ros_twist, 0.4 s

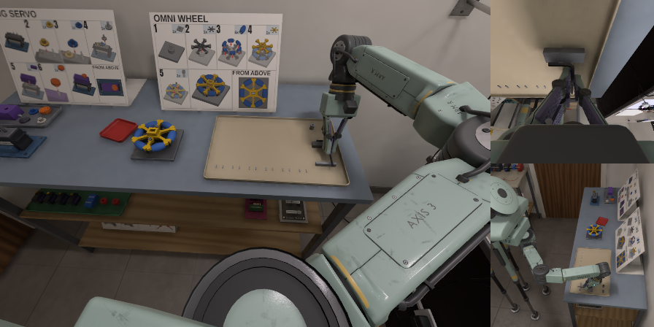R 691 -137 38, -44 -7 -89, 16 -99 0, 5. Base. Camera 230 16 489, 60 13 -79, 21 -98 0

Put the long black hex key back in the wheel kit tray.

twist: {linear: {x: 0.000, y: 0.002, z: -0.018}, angular: {x: 0.00, y: 0.02, z: 0.02}}
gripper: {position: 0.000}
cmd_vel: {linear: {x: 0.000, y: 0.000}, angular: {z: 0.000}}
